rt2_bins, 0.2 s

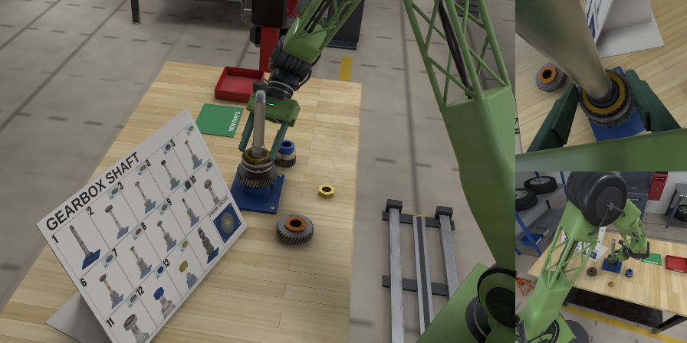R 678 57 999, -21 74 -64, 96 28 0, 64. Base. Camera -21 924 1772, 50 -63 -60, -76 -65 4

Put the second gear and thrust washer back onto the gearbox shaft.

0 130 117 137 128 128 128 19 128 128 128
